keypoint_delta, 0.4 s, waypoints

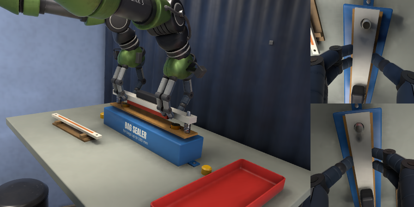R 64 196 657, -4 100 -3, -75 -5 -66, 26, tips 0 -21 146, 12 21 147, -12 22 147. L -70 197 807, -4 100 -4, 75 5 66, 23, tips 0 20 145, 12 -20 146, -12 -20 146. Base. Camera 313, 2 26 96, 100 -7 0

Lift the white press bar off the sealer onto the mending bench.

R500476500486499489512501512t500516493i500487495m500487496 L501476500488499490511501510t500485494i500513496m500513496 B500500500
